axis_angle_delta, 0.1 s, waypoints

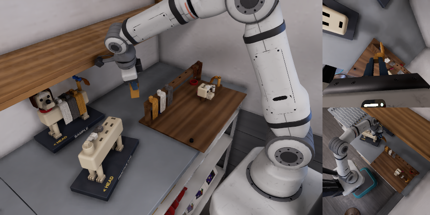R 584 116 254, 20 -32 -93, 78 -52 35, 13. Base. Camera -21 564 699, 58 -56 -60, -71 -71 -2

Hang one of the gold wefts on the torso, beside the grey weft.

position: 0.3 1.4 -0.8; rotation: -0.04 0.05 1.00 5.8; gripper: 0.0
base: 0.0 0.0 0.0
